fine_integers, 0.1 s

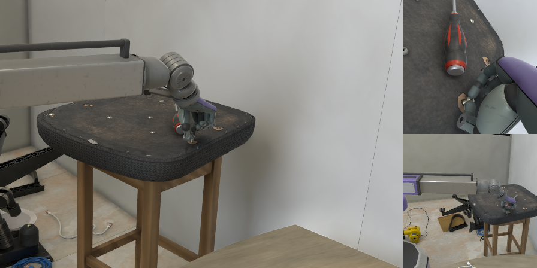R 559 730 206, 11 -1 -99, 14 99 0, 0, tips 18 37 102, 20 57 102, 6 34 82, -8 30 74, -17 31 65. Camera 964 -713 783, -24 90 -35, 96 28 7
55873,73031,20569,2102,30190,-105,0,1766,3727,10223,2032,5711,10221,633,3391,8235,-835,3023,7422,-1696,3138,6537

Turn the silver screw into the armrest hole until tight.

55628,72826,20352,10288,29479,-123,0,1866,4227,10023,2032,5211,10021,633,3291,7835,-840,2945,7095,-1596,3038,6137
